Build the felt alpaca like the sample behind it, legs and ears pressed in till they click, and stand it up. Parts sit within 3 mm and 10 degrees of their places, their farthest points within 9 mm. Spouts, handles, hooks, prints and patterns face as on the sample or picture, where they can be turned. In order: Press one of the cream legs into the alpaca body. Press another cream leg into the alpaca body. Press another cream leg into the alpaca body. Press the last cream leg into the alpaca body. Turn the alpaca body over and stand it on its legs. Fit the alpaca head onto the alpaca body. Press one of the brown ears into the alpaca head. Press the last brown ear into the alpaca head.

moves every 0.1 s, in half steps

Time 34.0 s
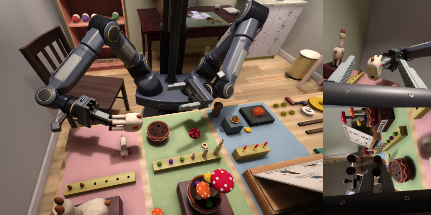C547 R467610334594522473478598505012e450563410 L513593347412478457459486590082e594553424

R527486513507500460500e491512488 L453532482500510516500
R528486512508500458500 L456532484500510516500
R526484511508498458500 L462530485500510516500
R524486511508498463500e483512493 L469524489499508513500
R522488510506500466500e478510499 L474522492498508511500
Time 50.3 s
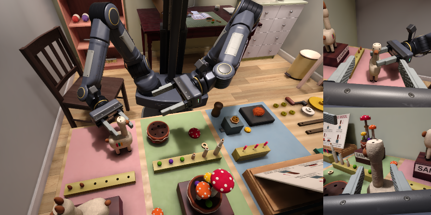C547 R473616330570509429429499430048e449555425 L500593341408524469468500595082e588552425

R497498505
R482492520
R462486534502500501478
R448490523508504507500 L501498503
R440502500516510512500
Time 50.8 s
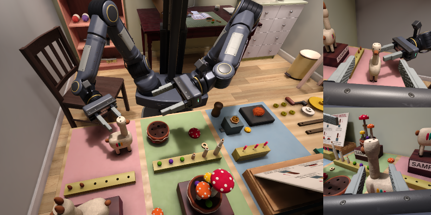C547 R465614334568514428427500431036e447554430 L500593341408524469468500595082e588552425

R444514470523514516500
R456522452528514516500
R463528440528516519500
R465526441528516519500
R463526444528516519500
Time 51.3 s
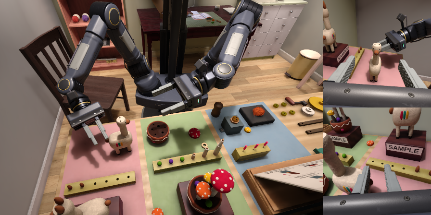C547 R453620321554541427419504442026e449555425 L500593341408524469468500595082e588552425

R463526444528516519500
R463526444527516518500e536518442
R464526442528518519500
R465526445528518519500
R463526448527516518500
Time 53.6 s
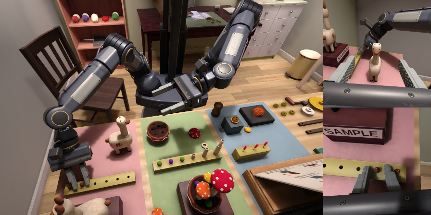C547 R440641295521580444406500465026e465573393 L500593341408524469468500595082e588552425

hold
hold
hold
R502494501
R501466503
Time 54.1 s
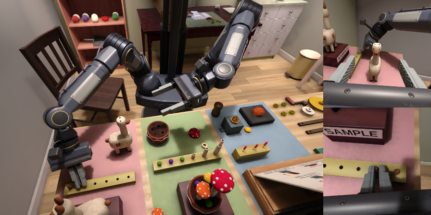C547 R440641295521580444406500465007e465573393 L500593341408524469468500595082e588552425

R504434505
R513404514
R523394525
R535396539500502500500e529456547
R547400550e537450560
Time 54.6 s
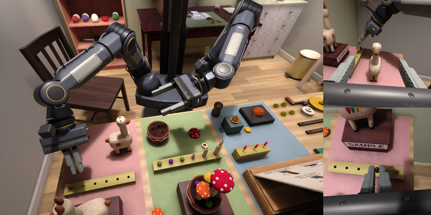C547 R444618299521580444406500465007e468565402 L500593341408524469468500595082e588552425

R556414563500504500500
R561426570500504500500
R568436574500504500500
R569446577
R567456576502504501500
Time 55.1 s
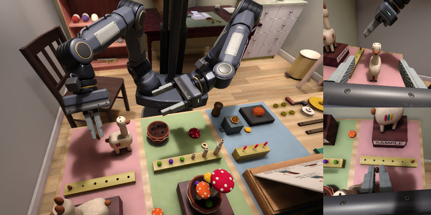C547 R460600316519579442405500468007e476552424 L500593341408524469468500595082e588552425

R566462573
R555472557500504500500
R535482539
R519490523
hold
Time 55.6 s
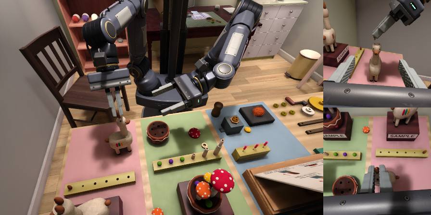C547 R471594329517580442404500471008e478547440 L500593341408524469468500595082e588552425

hold
hold
R502512501500498500500
R502524501
R501526503500498500500
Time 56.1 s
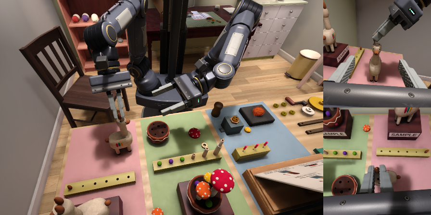C547 R472597329518580443405500470009e478547440 L500593341408524469468500595082e588552425

R501522503
R501520503
R501520503
hold
R499514502
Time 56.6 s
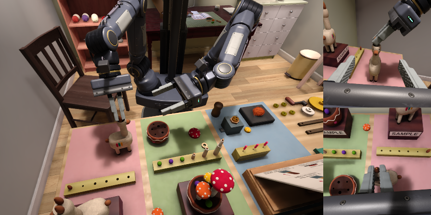C547 R472599329519579441405500469009e477547440 L500593341408524469468500595082e588551425

R499502502
R499490502
R500488500
hold
hold
hold
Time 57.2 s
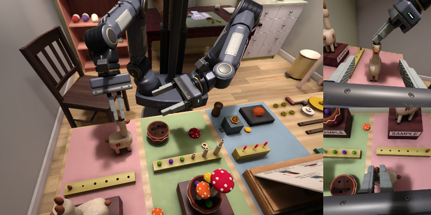C547 R472598329518580443405500469009e477547439 L500593341408524469468500595082e588552425

hold
R501498503
R501502503
R501508503e507502495
R501510503500500500517
R501506503
hold
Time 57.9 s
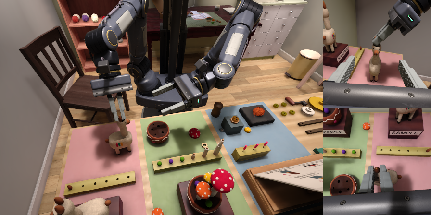C547 R472600329518580443405500469017e478547439 L500593341408524469468500595082e588552425

hold
hold
hold
R499482502
R499452502
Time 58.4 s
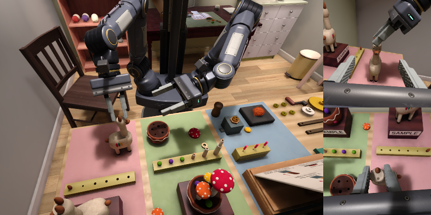C547 R472598329518580443405500469026e478547439 L500593341408524469468500595082e588552425

R489446487500498500500
R469472461500496500500
R449514440500494500500
R441546431500494500500
R437562433500492500500
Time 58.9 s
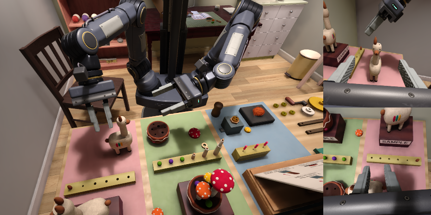C547 R461598317521580444406500465026e476551426 L500593341408524469468500595082e588552425

R434568439500492500500
R431568444500494500500
R428568449500494500500
R422568455500494500500
R419570460500494500500
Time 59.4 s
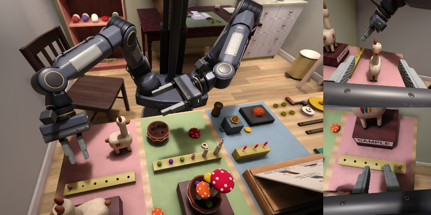C547 R442617303524581447409501459026e467563404 L500593341408524469468500595082e588552425

R424574468499494502500
R433576473499494502500
R452566479498494499500
R472554488498496499500
R490536497e496520484
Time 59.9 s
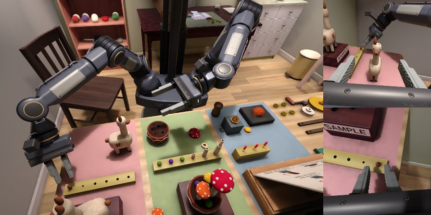C547 R429634297527581447411501455026e456576393 L500593341408524469468500595082e588552425

R499514502e506510490
Re503504495
hold
R502498501
R505506496
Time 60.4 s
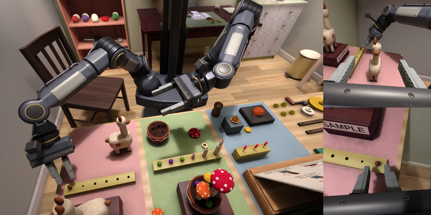C547 R429635297527581447411500455026e456576392 L500593341408524469468500595082e588552425

R509518489
R510526483502500501500
R510526483
R507518488
hold
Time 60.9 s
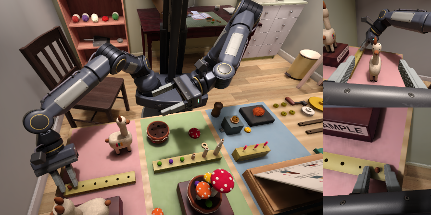C547 R431641293526581448411500455026e457581389 L500593341408524469468500595082e588552425

hold
hold
R502498501500498500474
hold
hold
hold
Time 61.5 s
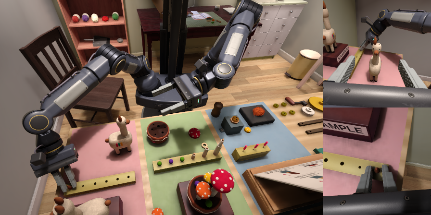C547 R431641293527581448411500454010e457581388 L500593341408524469468500595082e588552425

hold
hold
R501480503
R502450504
R508420507499502502500
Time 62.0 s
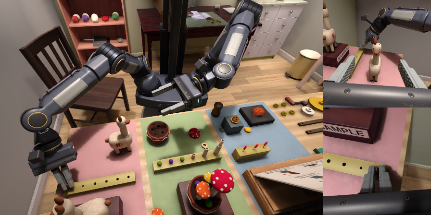C547 R431637293527581448411500454007e457580389 L500593341408524469468500595082e588552425

R516398516
R530392529500504500500
R540396542500504500500
R552410551500506500500
R560418560500506500500e549434567
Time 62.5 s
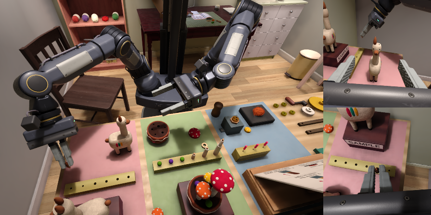C547 R439612300525581447409500458007e463567400 L500593341408524469468500595082e588552425

R567428569500506500500
R570438571500508500500
R574446575501508498500
R576454576502508501500
R574458575502508501500
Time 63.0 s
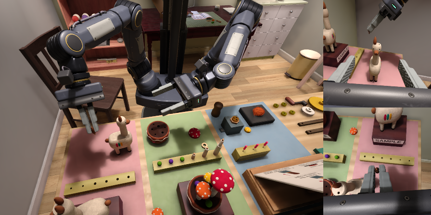C547 R457596319521581445407500464007e473551424 L500593341408524469468500595082e588552425

R572464572500506500500
R562470561501506498500
R546478545e515490550
R528486528502502501500e514496527
R514492515
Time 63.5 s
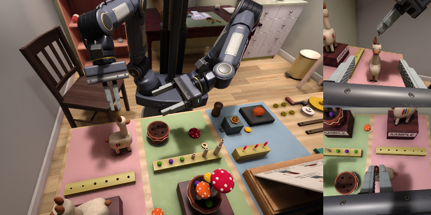C547 R470590332518581444405500469007e476547441 L500593341408524469468500595082e588552425

hold
hold
hold
R499520502498502499500
R499538502
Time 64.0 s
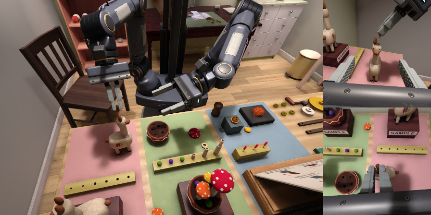C547 R471592333518581444405500470007e476547442 L500593341408524469468500595082e588552425

R499540502498502499500
R501530503
R501524503
R501520503
R499518502
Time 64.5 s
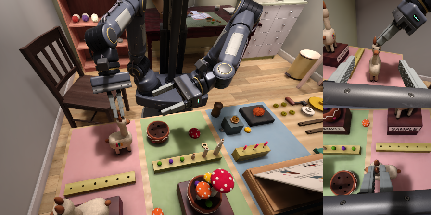C547 R471599333518580443405500470009e476547442 L500593341408524469468500595082e588552425

R501518503
hold
hold
R502504501
R502492501
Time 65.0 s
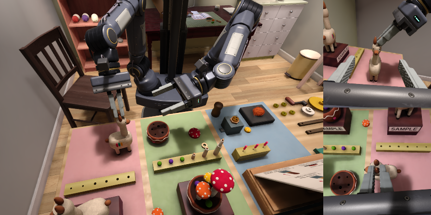C547 R471599333518581443405500470009e476547443 L500593341408524469468500595082e588552425

R500490500
hold
hold
R501496503
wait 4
R499498502
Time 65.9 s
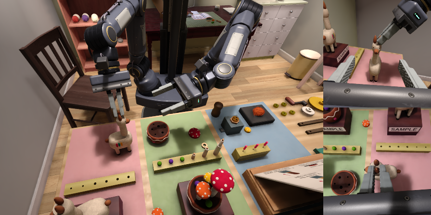C547 R471598333518581444405500470009e476547443 L500593341408524469468500595082e588552425

hold
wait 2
R501506503
R501512503500500500517
hold
hold
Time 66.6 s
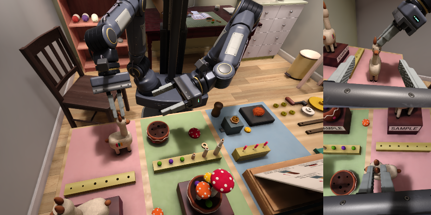C547 R471600333518581444405500470019e476547442 L500593341408524469468500595082e588552425

hold
R499494502
R498472503
R492448509500500500540
R470440529500500500540
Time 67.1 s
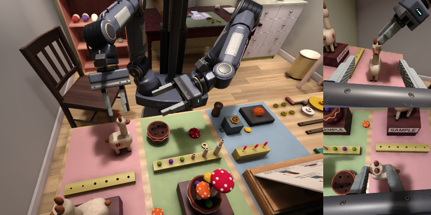C547 R470595333518581444405500470040e476547443 L500593341408524469468500595082e588552425

R443448550500500500540
R433462560500500500531
R434474559
R451484545
R465488533
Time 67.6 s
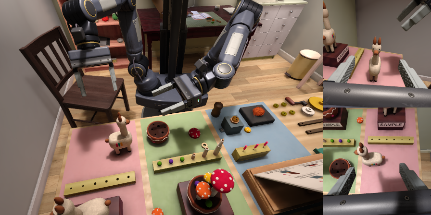C547 R455586346518581444405500470085e464546455 L500593341408524469468500595082e588552425

R482492520
hold
R501500503
hold
hold
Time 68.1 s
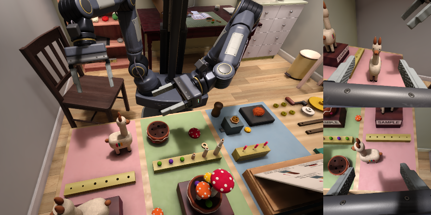C547 R453585348518581444405500470085e463546456 L500593341408524469468500595082e588552425

hold
hold
hold
hold
hold
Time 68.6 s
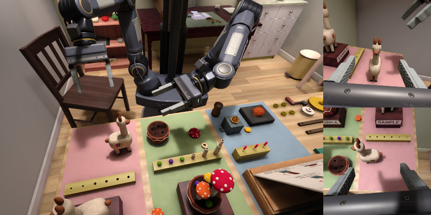C547 R453585348518581444405500470085e463546456 L500593341408524469468500595082e588552425

done
